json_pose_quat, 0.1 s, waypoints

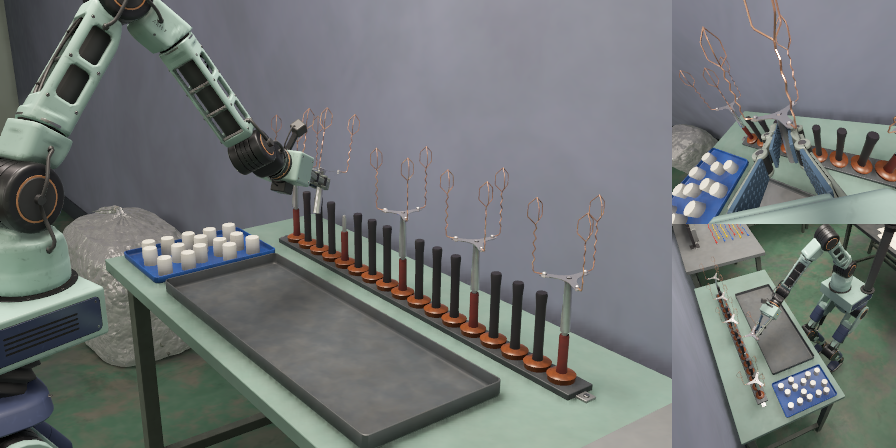R 691 2 231, 87 25 -43, 26 -96 -2, 13. Base. Camera -505 -1156 696, 70 64 -32, 67 -74 -2
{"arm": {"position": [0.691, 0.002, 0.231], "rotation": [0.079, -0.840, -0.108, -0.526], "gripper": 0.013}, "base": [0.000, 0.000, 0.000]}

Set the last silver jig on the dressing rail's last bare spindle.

{"arm": {"position": [0.724, 0.005, 0.244], "rotation": [0.113, -0.794, -0.138, -0.582], "gripper": 0.000}}
